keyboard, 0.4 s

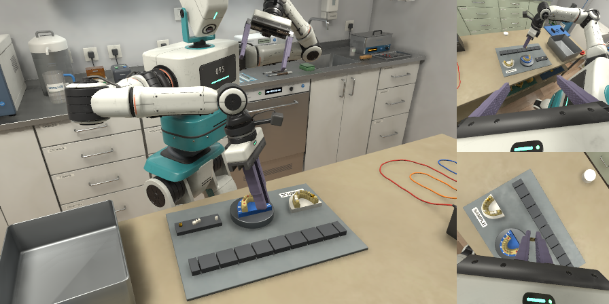R 63 482 661, 25 96 -11, -37 0 -93, 14. L 102 247 1097, -23 68 -70, -95 -31 1, 128. Camera 594, -2 46 89, 100 4 0

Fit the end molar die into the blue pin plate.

R> d7 w24 k1 e16 l1 x6
